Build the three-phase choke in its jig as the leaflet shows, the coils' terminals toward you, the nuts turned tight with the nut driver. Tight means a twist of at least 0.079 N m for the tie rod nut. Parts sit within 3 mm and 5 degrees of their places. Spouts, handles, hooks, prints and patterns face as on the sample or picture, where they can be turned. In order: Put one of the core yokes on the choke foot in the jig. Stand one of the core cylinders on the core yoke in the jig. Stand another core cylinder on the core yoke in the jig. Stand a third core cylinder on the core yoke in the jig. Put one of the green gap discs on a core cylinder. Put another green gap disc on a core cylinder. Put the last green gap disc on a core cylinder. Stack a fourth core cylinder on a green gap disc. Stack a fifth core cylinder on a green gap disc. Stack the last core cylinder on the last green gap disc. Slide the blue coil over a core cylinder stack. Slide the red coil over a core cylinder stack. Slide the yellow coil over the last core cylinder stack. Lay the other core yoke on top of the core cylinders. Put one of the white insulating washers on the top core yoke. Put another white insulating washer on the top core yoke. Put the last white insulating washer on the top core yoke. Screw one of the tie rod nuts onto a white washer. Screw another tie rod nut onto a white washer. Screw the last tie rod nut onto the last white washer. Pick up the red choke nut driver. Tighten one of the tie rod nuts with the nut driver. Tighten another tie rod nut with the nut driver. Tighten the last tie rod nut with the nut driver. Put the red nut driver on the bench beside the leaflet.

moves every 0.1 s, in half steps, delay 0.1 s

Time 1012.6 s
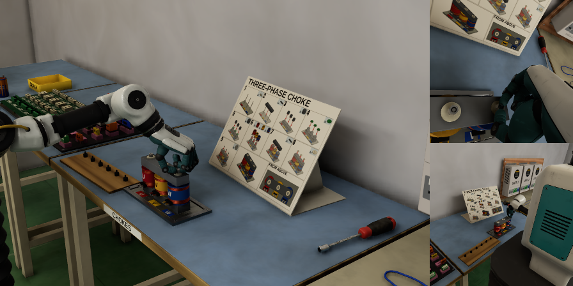C520 R476636570499600500600501498000t517535606i519556608m507544569r490541561l479540555e379596535

R495498502498610501500
R495498502497612499500
R495498504497610499500
R495498504498610501500
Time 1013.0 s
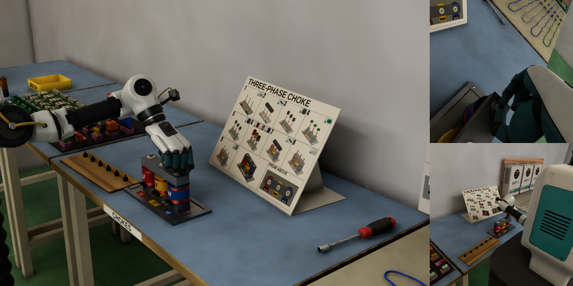C520 R475637570500600501569501427000t517535606i519556607m507544569r490541561l479540555e381599556

R495498504498610501500
R495496504498600501500
R495496504498584501500
R497496503498574501500
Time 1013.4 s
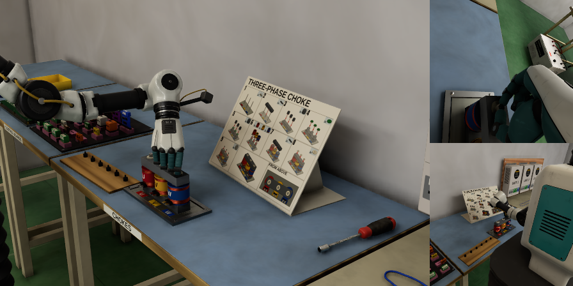C520 R474637571500600500502500400000t517535606i519556607m507544569r490541561l479540555e394588573

R497496503501560502500
R496496502501534502500
hold
R496498500500502500500
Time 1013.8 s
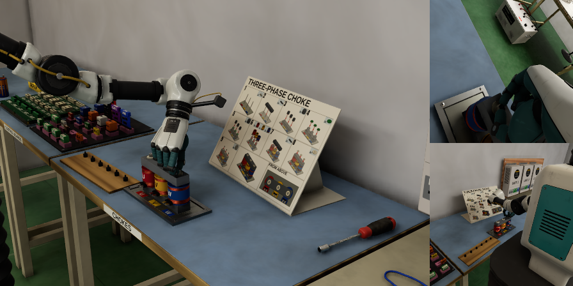C520 R474637571500600500469500405000t517535606i519556608m507544569r490541561l479540555e404575581

hold
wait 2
Rt501501500
Rt500501500i500499500
Rt500498500i500502500
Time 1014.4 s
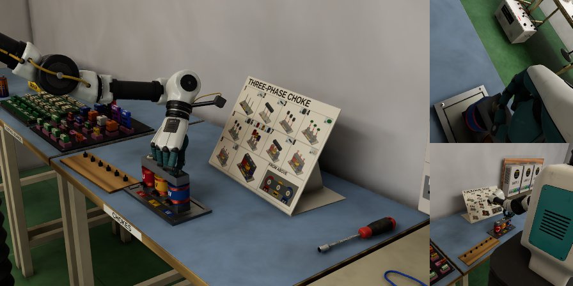C520 R474637571500600500469500405001t517534606i519556607m507544569r490541561l479540555e404575581

Rt500497500i500503500
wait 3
Ri499501501
hold
hold
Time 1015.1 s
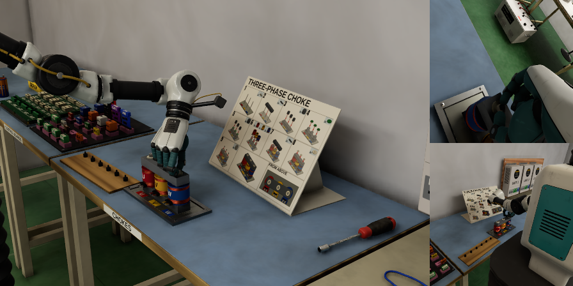C520 R474637571500600500469500405004t517532606i519558607m507544569r490541561l479540555e404575581

R497484499
R497472499t500502500i499501501
R497466499i499502500m500500502r500500501l500499501
R494470501i500502500r500500502l500499502
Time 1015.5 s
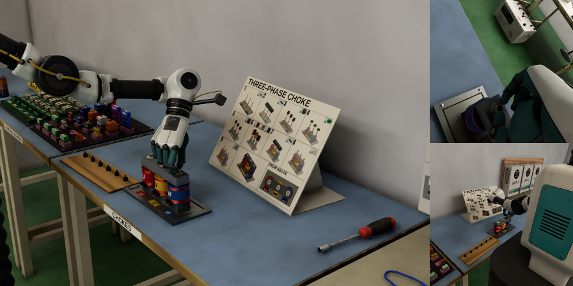C520 R475634571500600500469500405004t517532606i518559608m507544569r490541561l479540555e404575580

R496478500m500500502l500499503
Rm500500502r500500502
Rm499500503r499500502l500500502
Rm499500503
